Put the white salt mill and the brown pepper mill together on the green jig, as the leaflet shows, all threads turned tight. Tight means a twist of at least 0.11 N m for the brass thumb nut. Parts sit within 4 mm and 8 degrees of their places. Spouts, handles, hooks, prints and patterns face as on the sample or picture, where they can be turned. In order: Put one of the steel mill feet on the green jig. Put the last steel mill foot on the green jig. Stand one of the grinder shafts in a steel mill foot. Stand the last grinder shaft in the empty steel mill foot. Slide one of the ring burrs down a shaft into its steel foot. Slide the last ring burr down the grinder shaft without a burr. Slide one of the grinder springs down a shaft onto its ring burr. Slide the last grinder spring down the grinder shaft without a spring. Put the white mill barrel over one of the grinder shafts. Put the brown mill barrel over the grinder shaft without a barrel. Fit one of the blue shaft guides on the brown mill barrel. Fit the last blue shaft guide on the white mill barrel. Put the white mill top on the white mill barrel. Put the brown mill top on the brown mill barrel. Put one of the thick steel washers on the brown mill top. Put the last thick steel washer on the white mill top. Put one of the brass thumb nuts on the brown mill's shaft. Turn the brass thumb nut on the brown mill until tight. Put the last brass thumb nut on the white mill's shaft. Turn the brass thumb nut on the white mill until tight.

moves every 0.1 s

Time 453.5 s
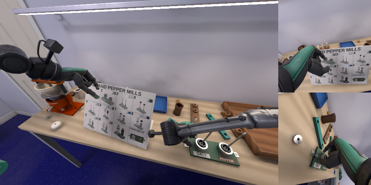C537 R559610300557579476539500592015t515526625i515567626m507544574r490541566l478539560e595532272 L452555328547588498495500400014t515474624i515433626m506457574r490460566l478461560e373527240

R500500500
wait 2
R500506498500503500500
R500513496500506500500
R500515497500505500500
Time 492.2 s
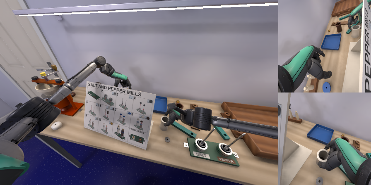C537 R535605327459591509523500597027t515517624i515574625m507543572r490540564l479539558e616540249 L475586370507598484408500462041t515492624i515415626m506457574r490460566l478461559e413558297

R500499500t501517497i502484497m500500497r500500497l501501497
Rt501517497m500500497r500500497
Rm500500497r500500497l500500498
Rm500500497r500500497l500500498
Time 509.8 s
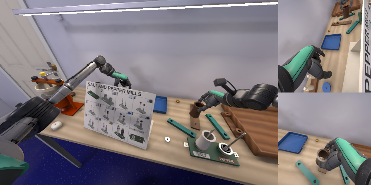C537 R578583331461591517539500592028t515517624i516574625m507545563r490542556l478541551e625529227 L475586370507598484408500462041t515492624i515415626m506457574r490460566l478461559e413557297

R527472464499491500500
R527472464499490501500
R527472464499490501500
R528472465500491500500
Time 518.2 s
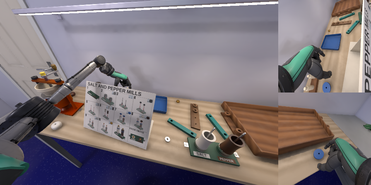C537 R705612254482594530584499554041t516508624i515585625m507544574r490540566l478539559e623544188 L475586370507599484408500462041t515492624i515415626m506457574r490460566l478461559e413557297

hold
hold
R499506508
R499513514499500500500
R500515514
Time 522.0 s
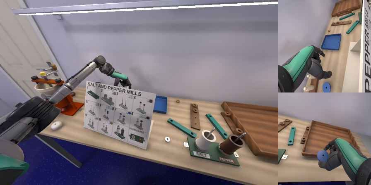C537 R652590277470594516548500588028t515517624i515574625m507545563r490542556l478542551e616540173 L475586370507598484408500462041t515492624i515415626m506457574r490460566l478461559e413557297

R452482518500487501500
R452482517500486501500e503501504
R453482517500486501500e504502506
R453482518500486501500e506500509
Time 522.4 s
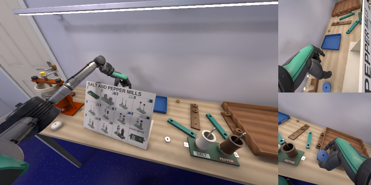C537 R632583284468594510530500596028t515517624i515574625m507545563r490542556l478542551e617540175 L475586370507599484408500462041t515492624i515415626m506457574r490460566l478461559e413557297

R453482518500486501500e507498512
R453482518500487501500
R455482517501488501500
R463485513501490501500
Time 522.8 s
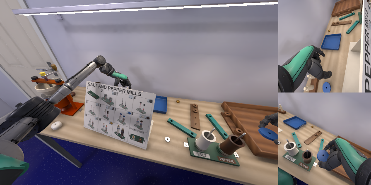C537 R612575291466594504511500599028t515517624i515574625m507545563r490542556l478542551e620538181 L475586370507599484408500462041t515492624i515415626m506457574r490460566l478461559e413557297

R473489510500492500500
R486494505
hold
R500500500
hold
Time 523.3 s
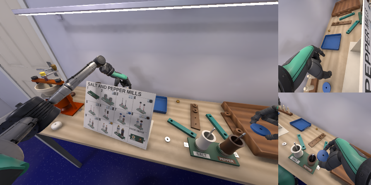C537 R607573293466594502506500600028t515517624i515574625m507545563r490542556l478542551e622537184 L475586370507599484408500462041t515492624i515415626m506457574r490460566l478461559e413557297

hold
hold
R493500499
R485501499
R481502500
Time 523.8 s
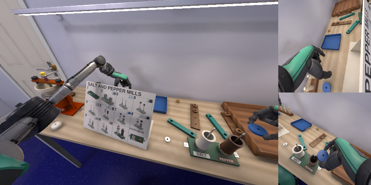C537 R604574293466594502506500600028t515517624i515574625m507545563r490542556l478542551e622537184 L475586370507599484408500462041t515492624i515415626m506457574r490460566l478461559e413557297

R482502500
R485503500
R489504500501499501500
R494502500
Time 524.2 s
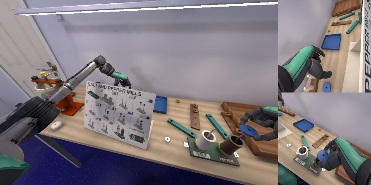C537 R597575293465594502505500600028t515517624i515574625m507545563r490542556l478542551e622537184 L475586370507598484408500462041t515492624i515415626m506457574r490460566l478461559e413557297

R498500499500500500500
hold
R500500500
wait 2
R500501500
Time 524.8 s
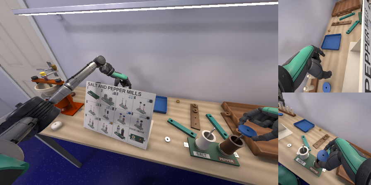C537 R597575293465594502505500600028t515517624i515574625m507545563r490542556l478542551e622537184 L475586370507599484408500462041t515492624i515415626m506457574r490460566l478461559e413557297

R500503500
R500505500
R500506499
R500505499
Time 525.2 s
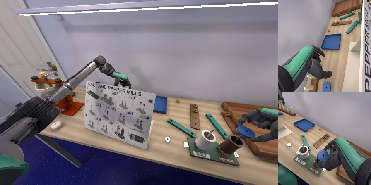C537 R597577293465594502505500600028t515517624i515574625m507545563r490542556l478542551e622537184 L475586370507599484408500462041t515492624i515415626m506457574r490460566l478461559e413557297

R500505500
R500505500
R500505500
R500505500
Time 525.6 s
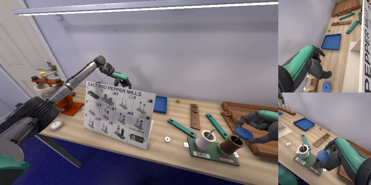C537 R597579293465594502505500600028t515517624i515574625m507545563r490542556l478542551e622537184 L475586370507599484408500462041t515492624i515415626m506457574r490460566l478461559e413557297

R500505500e501503500
R500505500e501503500
R500505500e501501500
R500505500e501500500
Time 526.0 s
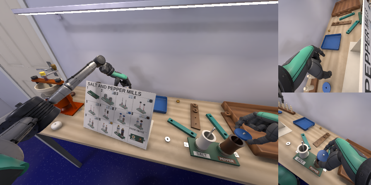C537 R597582293465594502505500600028t515517624i515574625m507545563r490542556l478542551e622537183 L475586370507599484408500462041t515492624i515415626m506457574r490460566l478461559e413557297

R500506499
R500505499
R500505500
R500505500
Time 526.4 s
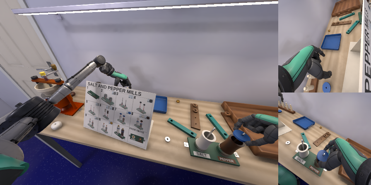C537 R597584293465594502506500600028t515517624i515574625m507545563r490542556l478542551e622537183 L475586370507598484408500462041t515492624i515415626m506457574r490460566l478461559e413557297

R500505500
R500505500
R499506500
R500506500
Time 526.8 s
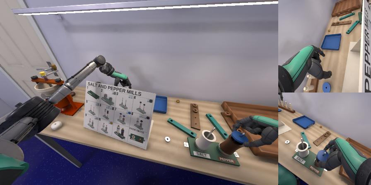C537 R597587293465594502506500600028t515517624i515574625m507545563r490542556l478542551e622537184 L475586370507599484408500462041t515492624i515415626m506457574r490460566l478461559e413557297

R500505499
R500505499
R500505500
R500505500
